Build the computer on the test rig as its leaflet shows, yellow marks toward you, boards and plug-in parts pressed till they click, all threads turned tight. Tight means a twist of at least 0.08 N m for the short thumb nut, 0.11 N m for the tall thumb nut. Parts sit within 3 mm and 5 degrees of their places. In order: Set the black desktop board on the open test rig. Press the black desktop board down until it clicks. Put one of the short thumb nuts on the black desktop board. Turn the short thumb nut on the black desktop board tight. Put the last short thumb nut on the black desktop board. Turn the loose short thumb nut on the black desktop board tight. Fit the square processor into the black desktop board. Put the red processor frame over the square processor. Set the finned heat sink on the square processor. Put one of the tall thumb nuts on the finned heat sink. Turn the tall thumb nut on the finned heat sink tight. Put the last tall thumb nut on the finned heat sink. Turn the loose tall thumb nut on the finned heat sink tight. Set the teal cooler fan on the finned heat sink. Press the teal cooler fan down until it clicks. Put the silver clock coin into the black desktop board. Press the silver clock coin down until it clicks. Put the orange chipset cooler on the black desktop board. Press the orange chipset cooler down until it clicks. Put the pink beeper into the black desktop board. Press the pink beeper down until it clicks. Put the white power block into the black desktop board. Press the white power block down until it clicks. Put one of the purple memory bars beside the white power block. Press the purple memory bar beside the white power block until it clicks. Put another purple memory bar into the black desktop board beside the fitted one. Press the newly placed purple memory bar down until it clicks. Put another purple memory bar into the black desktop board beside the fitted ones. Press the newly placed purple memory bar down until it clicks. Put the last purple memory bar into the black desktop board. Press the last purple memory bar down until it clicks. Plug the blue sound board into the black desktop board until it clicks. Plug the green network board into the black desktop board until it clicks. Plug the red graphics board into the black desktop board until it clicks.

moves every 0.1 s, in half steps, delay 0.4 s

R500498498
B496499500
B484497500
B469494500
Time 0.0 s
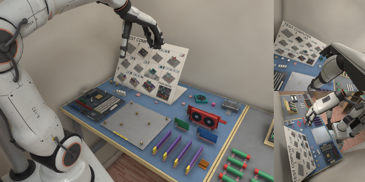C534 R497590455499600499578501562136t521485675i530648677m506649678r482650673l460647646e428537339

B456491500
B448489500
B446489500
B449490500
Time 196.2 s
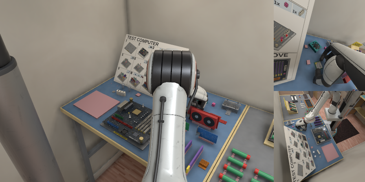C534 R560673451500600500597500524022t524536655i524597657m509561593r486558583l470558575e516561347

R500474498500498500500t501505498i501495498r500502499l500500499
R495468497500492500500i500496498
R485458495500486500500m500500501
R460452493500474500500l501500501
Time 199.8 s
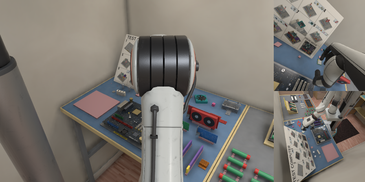C534 R536655447502600497574500567028t523532656i523601656m509562605r486557594l470556584e509547329

R539514500498524498500
R525508499498514498500
R513502499
hold
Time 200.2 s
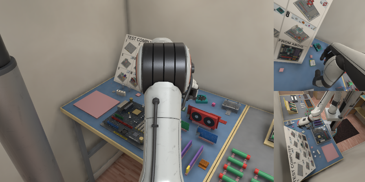C534 R549660448502600493593501536028t523532654i523601656m509562606r486557594l470556584e511555340

hold
hold
hold
hold
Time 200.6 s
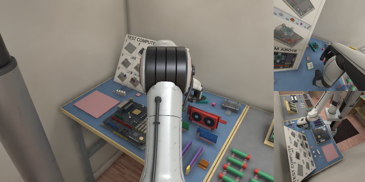C534 R552661448502600492595501530028t523532654i523601656m509562606r486557594l470556584e512557343

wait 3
R497512505
R493528515500498500500
R491542521
R494546519500498498500
R496538509
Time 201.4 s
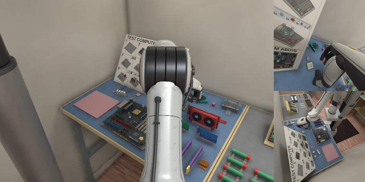C534 R552662449502600492595500530028t523532654i523601656m509562606r486557594l470556584e512557344

R498526502
R500512498
hold
hold
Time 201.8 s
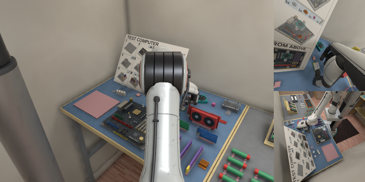C534 R551672453503600491595500532028t523532654i523601656m509562606r486557594l470556584e512563349

Rt501505500i500497501
Rt501508500i500495501
Rt500502500
Rt500502499i500498499
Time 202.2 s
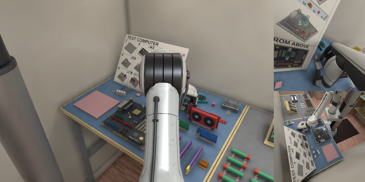C534 R551673453503600492595499532028t523532655i523601656m509562606r486557594l470556584e512563350

Rt500505498i501495498m500500497r500501497l501500498
Rt501509497i501492497m500499495r500500496l501501496
Rt501510497i501491497r500500496
Rm500500495r500500496l501501496
Rm500500495r500500496l501501497
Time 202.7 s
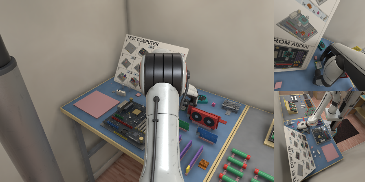C534 R551673453504600492595499532025t523534655i523600656m509562605r486557594l470556584e512563350

Rr500501496l500501497
Rm501500496r500501496l500500497
Rm501500496r499501496l500501497
Rm500500496r499501496l500501497
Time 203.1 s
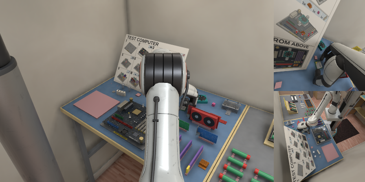C534 R551673453504600492595499532025t523534655i523600656m509561599r486557588l470557579e512563350

Rm500501496r499501497l500501497
R499494496
R499486496m500502498r500502498l500501498
R498478498500498500500
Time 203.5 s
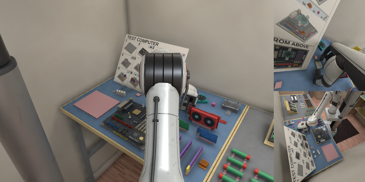C534 R551673453504600492595499532025t523534655i523600656m509561593r486558583l470558575e512563350

R496474499500496500500
R479470495500488500500
R459468491500476500500
R436468486500462500500
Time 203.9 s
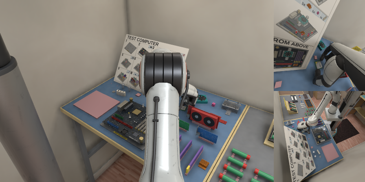C534 R551672453503600492595499532026t523534655i523600656m509563590r486559580l469559572e512562349

R418476484500450500500
R416482484500444500500
R416486484500440502500
R420488483502438502500
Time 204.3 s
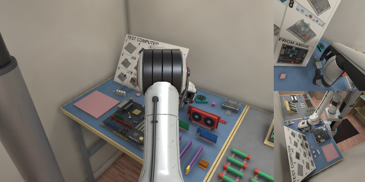C534 R544666452505600492589499545026t523534655i523600656m509564589r486560580l469560572e509556342

R421488485502440502500
R421488485499440504500
R421488485499440504500
R421490485502444502500
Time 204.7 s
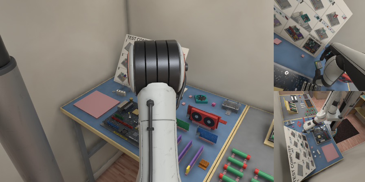C534 R526662448508599494562499578026t524534655i523600656m509564589r486560580l469560572e506548330

R421492485502450502500
R427502486499458504500
R435512488499464504500
R459522491499478504500
